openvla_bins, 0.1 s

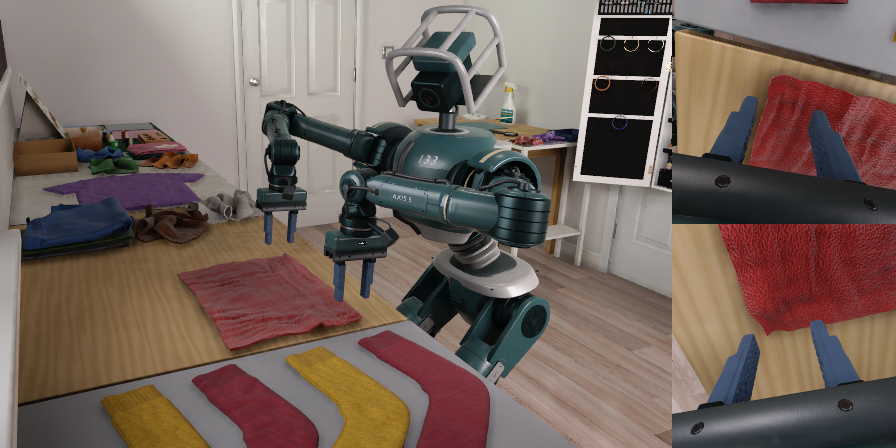R -136 34 1470, -8 96 27, -89 6 -46, 46. L 31 131 1170, -7 96 25, -89 6 -46, 46. Base. Camera 1337, 1 -95 -30

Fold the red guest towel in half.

128 132 129 128 128 128 107 127 131 129 128 129 126 107 128 128 128
